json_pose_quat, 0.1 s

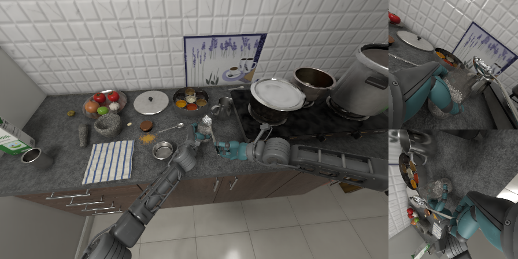R 515 -195 141, 48 87 2, 31 -15 -94, 0, tips 18 39 107, 19 52 108, 7 46 62, -10 43 55. L 651 -224 60, 25 -89 -38, -96 -27 0, 65, tips 16 -7 125, 20 -87 127, 4 -87 125, -13 -88 122. Base. Camera 231 -24 656, 58 -19 -79, -32 -95 0
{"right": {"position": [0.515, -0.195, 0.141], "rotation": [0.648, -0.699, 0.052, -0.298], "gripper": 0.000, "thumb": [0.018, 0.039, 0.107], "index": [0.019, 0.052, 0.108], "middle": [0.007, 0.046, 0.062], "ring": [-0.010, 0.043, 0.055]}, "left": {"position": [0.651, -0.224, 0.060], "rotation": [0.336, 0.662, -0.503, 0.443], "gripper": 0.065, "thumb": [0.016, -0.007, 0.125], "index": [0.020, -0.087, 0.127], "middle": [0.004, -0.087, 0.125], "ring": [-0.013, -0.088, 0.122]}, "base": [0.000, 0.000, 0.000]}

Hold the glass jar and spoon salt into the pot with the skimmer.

{"right": {"position": [0.515, -0.194, 0.141], "thumb": [0.020, 0.048, 0.102], "index": [0.021, 0.042, 0.101], "middle": [0.007, 0.046, 0.063], "ring": [-0.011, 0.043, 0.055]}, "left": {"position": [0.651, -0.223, 0.060], "rotation": [0.338, 0.662, -0.502, 0.442], "gripper": 0.050, "thumb": [0.018, -0.044, 0.118], "index": [0.020, -0.075, 0.127], "middle": [0.004, -0.069, 0.123], "ring": [-0.013, -0.083, 0.122]}}
